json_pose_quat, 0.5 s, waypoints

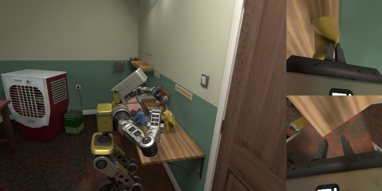R 268 -242 912, 1 0 -100, 94 -33 1, 38. L 482 132 970, 53 -15 -84, 80 -23 55, 6. Base. Camera -30 -1246 1570, 19 93 -31, 98 -19 3
{"right": {"position": [0.268, -0.242, 0.912], "rotation": [0.004, 0.816, 0.578, 0.002], "gripper": 0.038}, "left": {"position": [0.482, 0.132, 0.970], "rotation": [0.227, 0.765, 0.576, 0.174], "gripper": 0.006}, "base": [0.000, 0.000, 0.000]}

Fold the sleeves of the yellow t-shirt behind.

{"left": {"position": [0.489, 0.147, 0.971], "rotation": [0.220, 0.718, 0.631, 0.196]}}
